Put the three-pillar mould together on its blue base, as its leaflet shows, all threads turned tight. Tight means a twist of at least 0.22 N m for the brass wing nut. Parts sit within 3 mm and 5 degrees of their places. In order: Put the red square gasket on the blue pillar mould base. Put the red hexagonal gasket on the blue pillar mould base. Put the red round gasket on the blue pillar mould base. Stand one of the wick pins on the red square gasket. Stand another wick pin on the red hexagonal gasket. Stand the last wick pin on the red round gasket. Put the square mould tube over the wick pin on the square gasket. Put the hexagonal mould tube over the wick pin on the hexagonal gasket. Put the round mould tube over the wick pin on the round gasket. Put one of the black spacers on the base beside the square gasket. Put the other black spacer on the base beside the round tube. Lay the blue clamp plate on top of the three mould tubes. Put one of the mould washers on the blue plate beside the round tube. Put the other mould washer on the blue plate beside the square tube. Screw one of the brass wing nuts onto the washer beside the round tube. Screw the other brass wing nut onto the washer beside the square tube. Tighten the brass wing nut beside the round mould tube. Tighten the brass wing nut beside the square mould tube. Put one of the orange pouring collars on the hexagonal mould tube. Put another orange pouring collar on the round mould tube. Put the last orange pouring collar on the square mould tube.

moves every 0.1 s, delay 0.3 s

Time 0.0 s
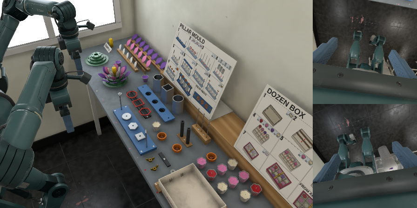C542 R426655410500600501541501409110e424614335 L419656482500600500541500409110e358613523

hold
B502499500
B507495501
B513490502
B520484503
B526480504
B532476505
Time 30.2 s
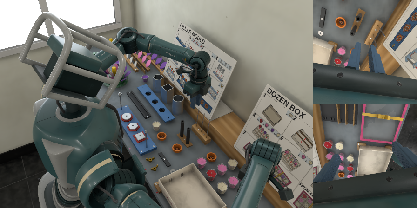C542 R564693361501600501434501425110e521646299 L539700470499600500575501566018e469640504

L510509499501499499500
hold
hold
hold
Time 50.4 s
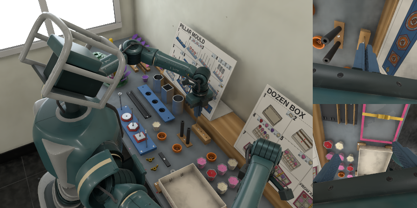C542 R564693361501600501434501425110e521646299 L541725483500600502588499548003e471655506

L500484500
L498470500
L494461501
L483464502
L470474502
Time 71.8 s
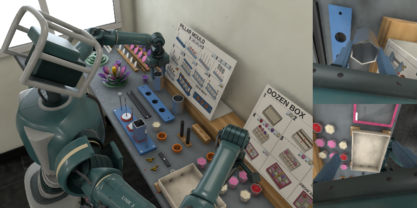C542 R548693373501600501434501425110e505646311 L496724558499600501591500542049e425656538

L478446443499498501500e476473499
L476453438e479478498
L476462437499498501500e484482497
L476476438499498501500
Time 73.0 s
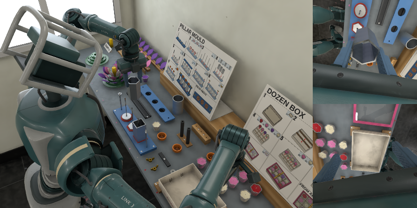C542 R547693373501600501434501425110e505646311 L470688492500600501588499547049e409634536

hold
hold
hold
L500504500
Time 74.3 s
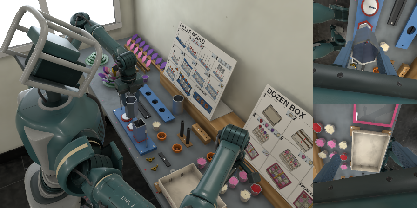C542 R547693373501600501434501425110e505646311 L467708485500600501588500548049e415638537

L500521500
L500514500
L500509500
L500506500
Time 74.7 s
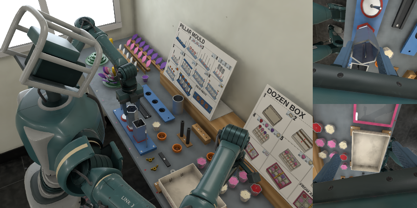C542 R547693373501600501434501425110e505646311 L467721485500600500588500548049e418644538

L500505501
L500505500
L500505500
L500504500
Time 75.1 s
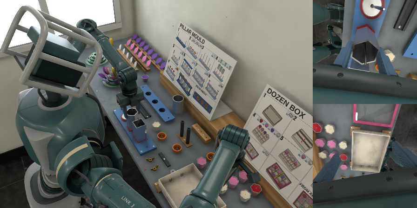C542 R547693373501600501434501425110e505646311 L467725485501600500588499548049e419646538

hold
hold
hold
L500503500500500500510
L500503500500500500508
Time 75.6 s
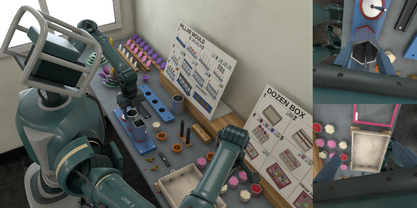C542 R547693373501600501434501425110e505646311 L467726485500600500588499548049e420647538

hold
hold
hold
hold
L500492500
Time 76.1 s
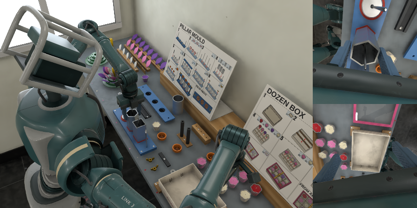C542 R547693373501600501434501425110e505646311 L467727485500600500588499548057e420648538

L500483500
L501470500
L503461501500502500500e491480497
L509461505500508500500
L517469510500515500500
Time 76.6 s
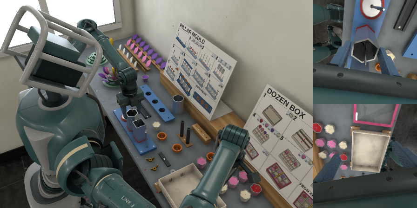C542 R547693373501600501434501425110e505646311 L467724485500600500588499548057e419646538

L528483517500523501500
L538494522500531501509
L544499525500537500500
L547500527501540499500e524505493
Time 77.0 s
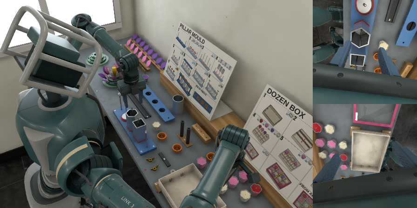C542 R547693373501600501434501425110e505646311 L471708487501600500593499537057e416640537

L548500528501541500500e526504491
L548501528501541500506e529507489
L548504528500541500500e530511488
L548510528500540499500e532514486
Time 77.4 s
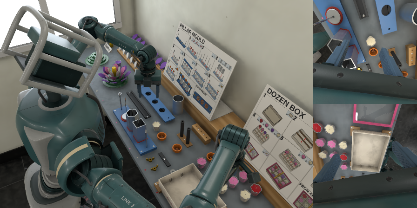C542 R547693373501600501434501425110e505646311 L489707497500600500599500487066e425642535

L542520525501535499500
L535527521501529499500
L525524515501521499500
L515517509501513499500
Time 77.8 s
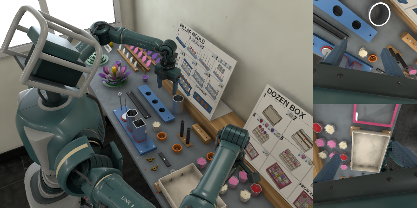C542 R547693373501600501434501425110e505646311 L509709509499600500574501433072e438646529

L507509504501506499500
hold
hold
hold
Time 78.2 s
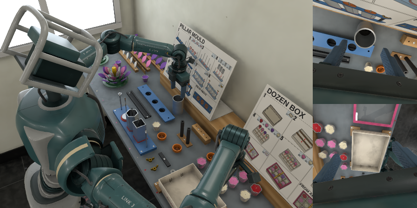C542 R547693373501600501434501425110e505646311 L520718516499600501549501413072e447654524

L500505500
L500511500
L500517500
L500520500
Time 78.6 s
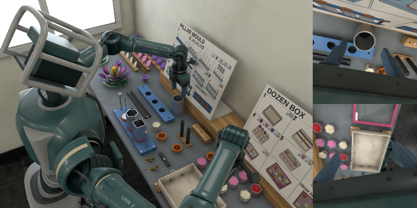C542 R547693373501600501434501425110e505646311 L521719516500600501548501412072e447654524

L500520500
L500518500
L500514500
L500510500
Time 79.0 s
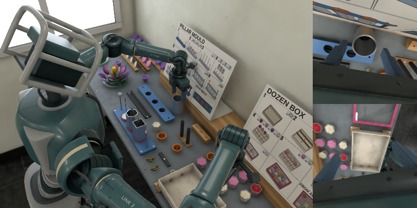C542 R547693373501600501434501425110e505646311 L521727516500600501548501412072e448657524

hold
hold
L500500500500500500460
L500500500500500500460
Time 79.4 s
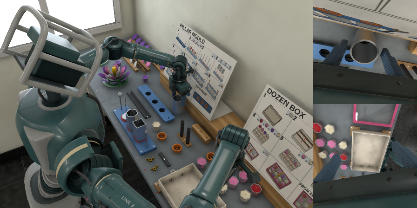C542 R547693373501600501434501425110e505646311 L521732516500600501548501412072e448660524

L500500500500500500460
L500500500500500500460
L500500500500500500490
L500500500500500500490
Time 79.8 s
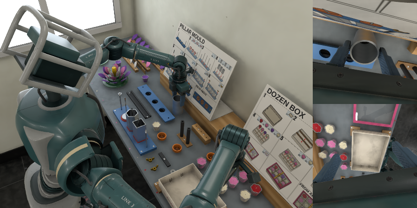C542 R547693373501600501434501425110e505646311 L521732516500600501548501412059e448660524

L500500500500500500490
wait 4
L500494500
L499486500
L494472499500502500500
L487461497500505500500
L475451494500509500500
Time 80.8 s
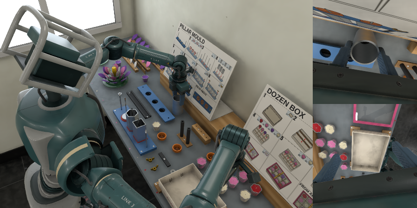C542 R547693373501600501434501425110e505646311 L521731516500600501548501412052e448660524

L463448491499513500500e467470517
L451446488499517501500
L441446486500521501500
L437452485500523501500
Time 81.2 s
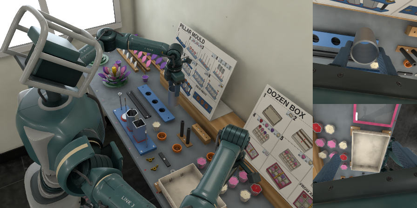C542 R548693373501600501434501425110e505646311 L513713514500600501539501408052e442652528

L436462484500522501500
L437475484500522501500e453495510
L440487485500522501500e454500508
L447501487499519502500e460507507
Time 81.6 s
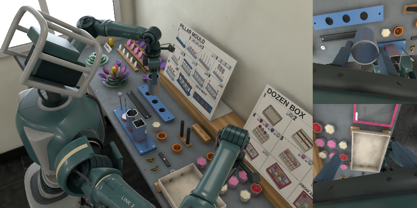C542 R547693373501600501434501425110e505646311 L489692508501600501510501400052e422642536

L457511490499515502500
L471514493500511501500
L483512496500507500500
L492507498
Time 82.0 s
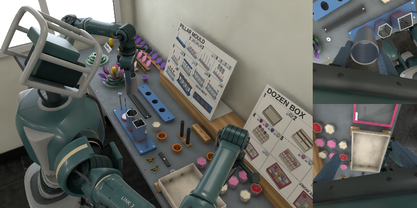C542 R547693373501600501434501425110e505646311 L465688503500600501481501402052e403642540

hold
hold
hold
L500504499
